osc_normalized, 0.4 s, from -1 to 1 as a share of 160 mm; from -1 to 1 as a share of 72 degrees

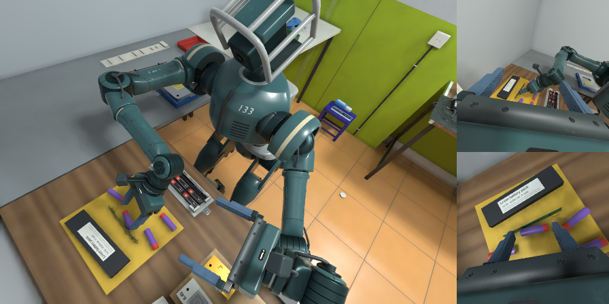R 514 23 51, 58 -14 -80, -23 -97 0, 73. L 453 252 305, 28 -95 -16, -96 -29 2, 110. Base. Camera 567 331 715, -52 -34 -78, -70 70 16

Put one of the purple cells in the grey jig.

[0.040, -0.010, -0.115, -0.002, 0.007, 0.005, -0.33, 0.000, 0.000, 0.000, 0.000, 0.000, 0.000, -1.00, 0.000, 0.000, 0.000]
